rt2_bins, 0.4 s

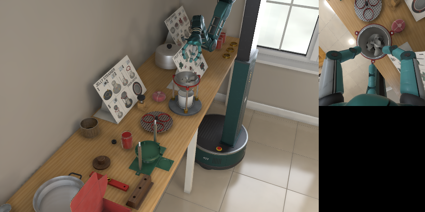R 139 432 1161, 4 32 -95, 45 -85 -27, 60, tips 0 -38 152, 33 19 152, -33 19 152. Base. Camera -516 2085 2144, 37 -70 -61, -88 -47 0

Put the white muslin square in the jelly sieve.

0 128 127 133 131 127 128 152 128 128 128 128 128 128 128 128 128 128 128 128
